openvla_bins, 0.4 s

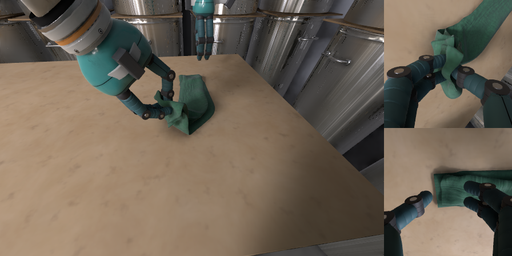R 29 -240 444, 1 71 70, 17 69 -70, 40, tips 0 -29 145, 12 28 146, -12 28 147. L -53 -47 277, 35 35 87, 60 -80 8, 0, tips 0 8 145, 12 -7 145, -12 -5 146. Base. Head -42 45. Camera 1036, 0 -71 -71

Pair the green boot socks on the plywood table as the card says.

128 128 128 128 128 128 79 128 128 128 128 128 128 128 128 128 123 138 131 133 130 126 0 128 128 128 128 128 128 128 128 128 128 128 128 128 128
